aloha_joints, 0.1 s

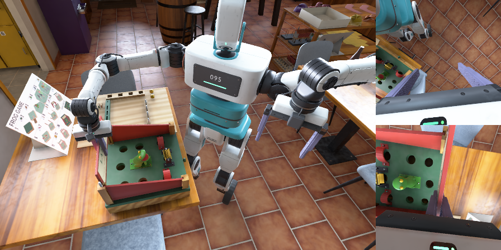R joints 88 49 -84 82 -92 94 -10, 533 -319 205, 0 0 -100, 67 -74 0, 8. L joints -6 125 36 116 -47 96 -139, 319 304 419, 0 0 -100, 0 100 0, 128. Torso joints 386. Base. Camera 826 232 939, -61 -32 -73, -48 88 2
[-0.108, 2.176, 0.621, 2.024, -0.820, 1.672, -2.420, 1.00, 1.529, 0.855, -1.464, 1.423, -1.612, 1.640, -0.167, 0.06, 0.386, 0.000, 0.000, 0.000]

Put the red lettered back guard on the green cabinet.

[-0.107, 2.175, 0.621, 2.024, -0.820, 1.673, -2.419, 1.00, 1.476, 0.857, -1.477, 1.425, -1.640, 1.581, -0.166, 0.00, 0.386, 0.000, 0.000, 0.000]
